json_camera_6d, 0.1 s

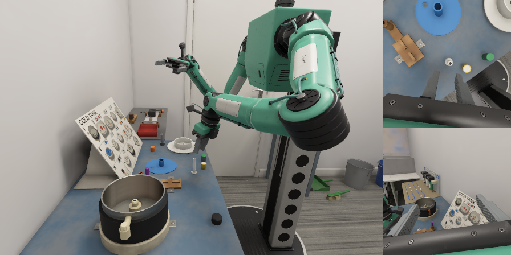R -110 -287 951, -41 36 -84, -89 -35 28, 110. L 32 86 819, -26 84 47, 65 -21 74, 30. Base. Camera 471, 4 -95 -32
{"right": {"position": [-0.110, -0.287, 0.951], "rotation": [0.196, -0.864, -0.463, -0.891, -0.355, 0.285], "gripper": 0.110}, "left": {"position": [0.032, 0.086, 0.819], "rotation": [-0.717, -0.496, 0.490, 0.645, -0.206, 0.736], "gripper": 0.030}, "base": [0.000, 0.000, 0.000]}

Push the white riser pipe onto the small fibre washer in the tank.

{"right": {"position": [-0.110, -0.288, 0.951], "rotation": [0.197, -0.865, -0.462, -0.890, -0.356, 0.285], "gripper": 0.110}, "left": {"position": [0.031, 0.100, 0.833], "rotation": [-0.723, -0.498, 0.479, 0.638, -0.214, 0.740], "gripper": 0.030}, "base": [0.000, 0.000, 0.000]}
